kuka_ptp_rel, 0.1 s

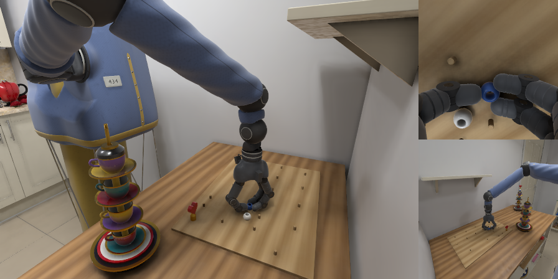R joints 105 19 -123 103 -59 7 118, 738 -43 14, 0 0 -100, 60 80 0, 10, tips 0 -18 158, 15 15 160, -15 14 159. Torso joints 663. Base. Camera 954 -622 475, -50 79 -35, 85 53 -1

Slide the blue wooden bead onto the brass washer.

GRIP(0.0)
